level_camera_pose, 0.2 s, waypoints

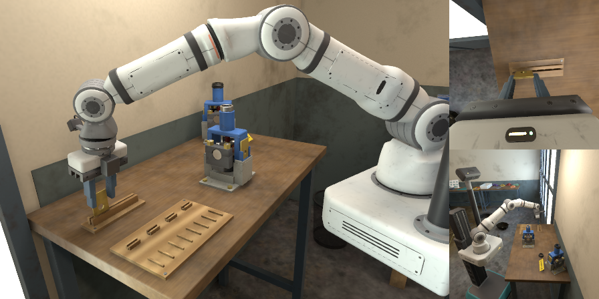R -279 339 607, -15 98 10, 54 0 84, 38. Base. Camera 407, -1 36 93, 100 2 0
R430585402485598510554500584038 B500500500

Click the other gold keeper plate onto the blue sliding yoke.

R431563402485598510554500584029
